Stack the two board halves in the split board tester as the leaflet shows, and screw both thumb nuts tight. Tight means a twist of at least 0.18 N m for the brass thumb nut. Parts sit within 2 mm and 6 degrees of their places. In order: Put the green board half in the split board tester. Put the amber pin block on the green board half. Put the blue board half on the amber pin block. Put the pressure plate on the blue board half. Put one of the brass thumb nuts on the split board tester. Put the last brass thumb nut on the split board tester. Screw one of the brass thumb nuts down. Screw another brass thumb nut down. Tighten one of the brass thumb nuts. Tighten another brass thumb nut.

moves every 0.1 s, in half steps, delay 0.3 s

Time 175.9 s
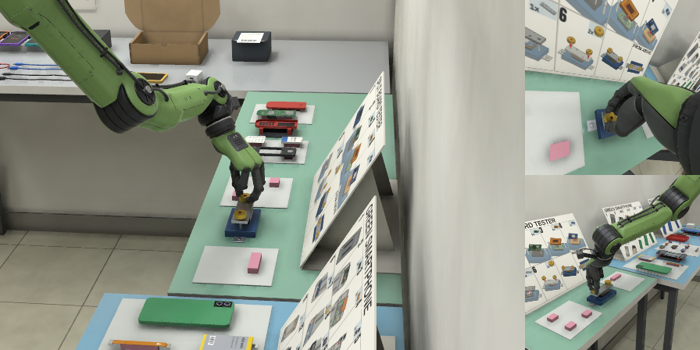C525 R486703667501600506573504431016t513529624i524558625m506562625r490543555e437634621

hold
Rt506517495i498494498m500490496
Rt501505499i499498499m501497499
Rt499499500i500501500m501501501
Rt499498500i500502500m500503500
Rt500497500i500503500m500504500
Rt500496500i500505500m500505500r500500501
Rt501490500i501515500m500509500r500498505
Rt502493500i499514500m500508500r500497506
Rt502496500i499509500r500497507
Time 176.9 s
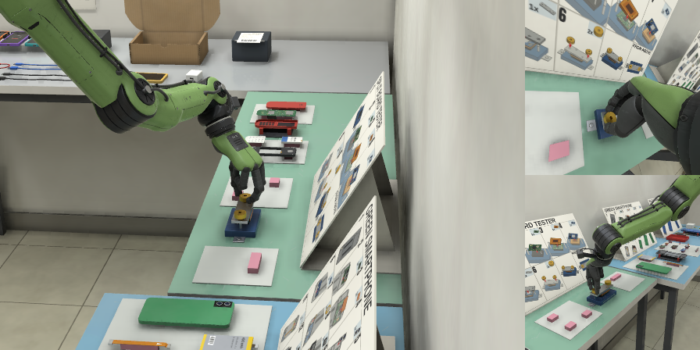C525 R486703667501600506573504431022t513526624i525561625m506565625r490543555e437634621

Rr500499505
Rr500500504
hold
hold
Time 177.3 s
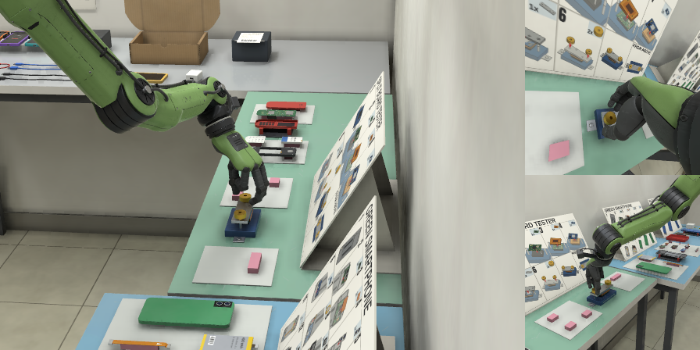C525 R486703667501600506573504431041t514519624i524575625m506574625r490540562e437634621

R500500500500496500500
R500500500499480502500
R501502498499458502500
R500502500500438500500
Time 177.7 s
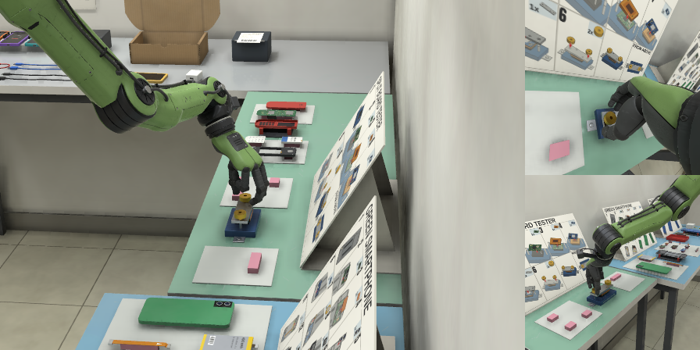C525 R486703667501600506573504432041t515519624i524575625m506575625r490540566e437634621

R497500501499424497500
R497498501501420494500
R496500503500422491500
R496502503500436491500
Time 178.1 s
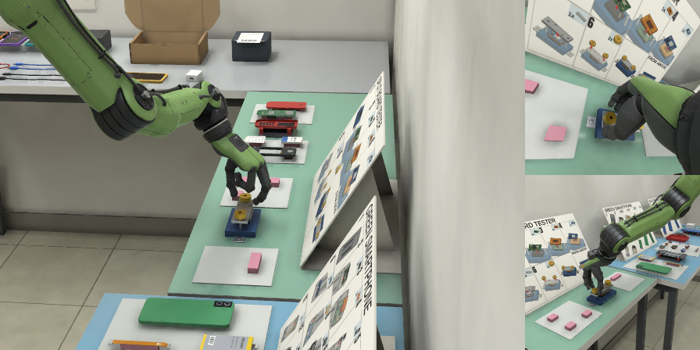C525 R487704666498600505592504461041t515519624i524575625m506575625r490540566e437634613

R496502503501456494500
R499500502502478496500
hold
hold
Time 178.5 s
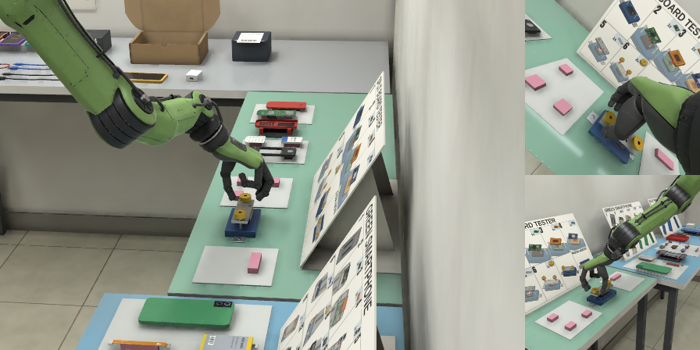C525 R487703666501600504600499509041t515519624i524575625m506575625r490540566e439632599

R498500499500500500500t500504500i500497500m500496500
Rt500505500i500496500m500495500
R500500500i500496500m500495500
Rt500504500i500496500m500496500
Rt500499500i500501500m500499500
